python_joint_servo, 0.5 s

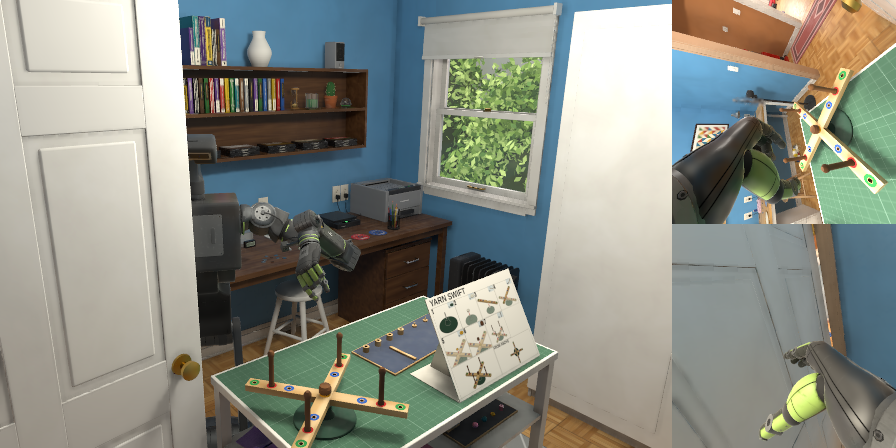R joints 67 78 -9 139 -112 87 -74, 392 -282 535, 70 51 -50, 69 -66 29, 96, tips 15 -12 123, 21 106 124, 4 106 125, -13 107 122, -28 104 102. L joints 37 60 -12 128 52 -89 -14, 466 334 295, 38 45 -81, -77 64 0, 32, tips 15 -14 124, 15 -79 126, 6 -44 74, -10 -40 66, -21 -39 59. Torso joints 461. Base. Camera 1803 33 886, -93 24 -27, 25 97 1
right.servo_j([1.177, 1.358, -0.153, 2.421, -1.946, 1.516, -1.292])
right.gripper.move(0.096)
right.move_thumb(0.015, -0.012, 0.123)
right.move_index(0.021, 0.106, 0.124)
right.move_middle(0.004, 0.106, 0.125)
right.move_ring(-0.013, 0.107, 0.122)
right.move_little(-0.028, 0.104, 0.102)
left.servo_j([0.649, 1.043, -0.207, 2.240, 0.915, -1.557, -0.238])
left.gripper.move(0.032)
left.move_thumb(0.015, -0.014, 0.124)
left.move_index(0.015, -0.079, 0.126)
left.move_middle(0.006, -0.044, 0.074)
left.move_ring(-0.010, -0.040, 0.066)
left.move_little(-0.021, -0.039, 0.059)
torso.move(0.461)
base.move(0.000, 0.000, 0.000)

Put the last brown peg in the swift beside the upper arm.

finish()
